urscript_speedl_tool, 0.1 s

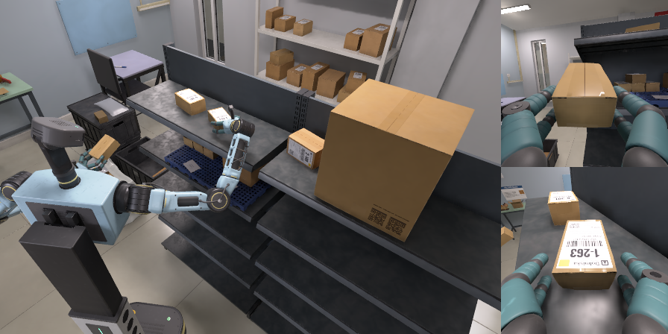R -109 797 1230, -42 42 81, 89 0 46, 100, tips 18 -58 131, 19 58 131, -19 58 131, -19 -58 131. L -794 1035 1275, 52 -23 82, 85 7 -52, 72, tips 19 44 131, 19 -44 131, -19 -44 131, -19 44 131. Base. Camera 1161, 1 65 76, 100 -1 0

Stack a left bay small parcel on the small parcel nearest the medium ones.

speedl(in_tool([0.006, -0.001, 0.007, 0.00, 0.00, 0.00]), a=5) # right
rq_move(84) # right
set_thumb([0.000, 0.011, 0.001]) # right
set_index([0.000, 0.000, 0.000]) # right
set_middle([0.000, 0.000, 0.000]) # right
set_ring([0.000, 0.000, 0.000]) # right
speedl(in_tool([0.002, 0.001, -0.002, 0.00, 0.00, 0.00]), a=5) # left
rq_move(126) # left
set_thumb([0.000, 0.000, 0.000]) # left
set_index([0.000, 0.000, 0.000]) # left
set_middle([0.000, 0.000, 0.000]) # left
set_ring([0.000, 0.000, 0.000]) # left
set_base([0.000, 0.000, 0.00])
